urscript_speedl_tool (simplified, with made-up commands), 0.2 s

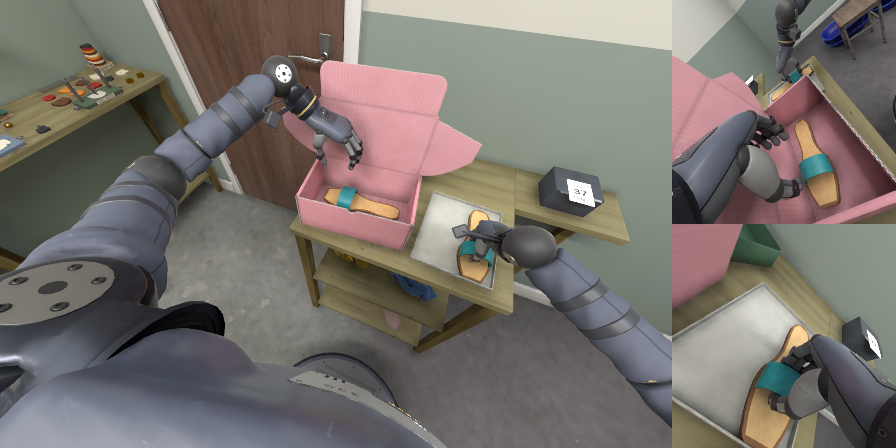R 358 552 309, 5 100 0, 35 -1 94, 27, tips 15 22 125, 21 64 126, 4 63 126, -12 64 122, -28 90 109. L 4 411 485, 11 99 3, -95 10 28, 57, tips 15 -10 124, 21 -82 125, 4 -83 125, -12 -84 122, -28 -85 109. Base. Camera 583, 0 82 58, 100 0 0

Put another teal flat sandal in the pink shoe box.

right: speedl(in_tool([0.000, 0.000, 0.000, 0.00, 0.00, 0.00]), a=5)
right: rq_move(200)
right: set_thumb([0.000, 0.004, 0.000])
right: set_index([0.000, 0.014, 0.001])
right: set_middle([0.000, -0.016, 0.000])
right: set_ring([0.000, -0.015, 0.000])
right: set_little([0.000, 0.000, 0.000])
left: speedl(in_tool([0.000, 0.072, -0.112, 0.25, 0.13, -0.67]), a=5)
left: rq_move(102)
left: set_thumb([0.000, 0.000, 0.000])
left: set_index([0.000, 0.000, 0.000])
left: set_middle([0.000, 0.000, 0.000])
left: set_ring([0.000, 0.000, 0.000])
left: set_little([0.000, 0.000, 0.000])
set_base([0.000, 0.000, 0.00])
